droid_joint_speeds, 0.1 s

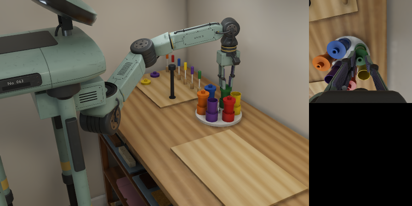R joints -45 109 84 68 -106 -102 -105, 822 99 127, 0 0 -100, 98 -17 0, 26. Torso joints 611. Base. Camera -38 -1025 747, 37 81 -45, 90 -43 -3

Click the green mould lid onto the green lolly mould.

[0.04, 0.08, -0.06, -0.11, -0.03, -0.11, 0.04, 0.75, 0.001, 0.000, 0.000, 0.00]
